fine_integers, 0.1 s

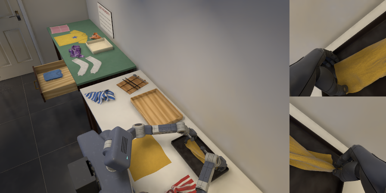R 702 -130 856, 0 0 -100, 100 1 0, 0, tips 14 40 125, 22 51 126, 4 50 126, -13 47 122, -27 49 109. L 710 149 822, 0 0 -100, -100 -1 0, 67, tips 15 -6 124, 21 -88 126, 4 -88 125, -13 -89 121, -28 -90 109. Base. Camera -98 -537 2159, 37 65 -66, 87 -49 0
70210,-12976,85650,-22074,-22296,-28,0,1398,3992,12481,2206,5133,12600,369,4996,12568,-1275,4697,12172,-2726,4864,10930,70978,14870,82186,-22326,22069,61,6734,1499,-557,12442,2119,-8817,12558,381,-8764,12506,-1257,-8872,12146,-2759,-8959,10868,0,0,0

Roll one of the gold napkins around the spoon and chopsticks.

70200,-12964,85675,-22074,-22295,-30,0,1966,7622,10558,1870,2944,11530,487,3957,12019,-1274,4768,12170,-2711,4939,10929,70975,14864,82207,-22317,22065,42,5991,1499,-948,12442,2119,-8422,12558,381,-8271,12506,-1257,-8376,12146,-2756,-8296,10963,-1,2,-1
